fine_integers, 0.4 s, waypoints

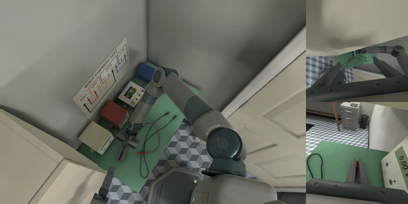R 496 -201 18, 21 66 -72, 95 -30 0, 10. L 452 -46 480, 7 -65 -76, -21 -75 62, 128. Base. Camera 301 -71 1311, 6 -38 -92, -98 -22 3
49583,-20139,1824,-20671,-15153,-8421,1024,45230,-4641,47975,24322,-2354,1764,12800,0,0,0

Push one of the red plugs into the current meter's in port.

49426,-20420,3332,-20824,-14980,-8480,19,45214,-4639,47984,24315,-2354,1767,12800,-1,0,-2
